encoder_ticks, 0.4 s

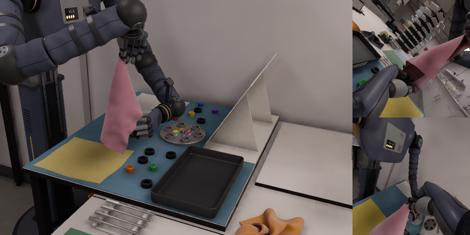R joints 62 35 -49 94 121 -101 -54, 414 -104 351, -31 12 -94, -48 84 26, 0, tips 12 45 125, 21 51 126, 4 52 126, -13 47 122, -28 49 109. L joints 19 12 -41 72 116 -61 -12, 394 -94 142, -67 -74 -3, -74 67 0, 0, tips 15 -42 126, 22 -52 126, 4 -50 127, -13 -47 121, -27 -49 110. Torso joints 770. Base. Camera 1152 -938 670, -50 76 -41, 83 56 2
2750,2441,1494,3115,3427,901,1433,0,12,45,125,21,51,126,4,52,126,-13,47,122,-28,49,109,2267,2188,1578,2867,3367,1351,1912,0,15,-42,126,22,-52,126,4,-50,127,-13,-47,121,-27,-49,110,770,0,0,2048

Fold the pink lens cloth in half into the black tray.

2741,2455,1501,3118,3429,918,1448,0,16,59,120,20,44,123,4,47,124,-13,47,122,-28,49,109,2263,2202,1576,2897,3351,1376,1931,0,16,-57,121,21,-42,123,5,-44,124,-13,-47,121,-27,-49,110,770,0,0,2048
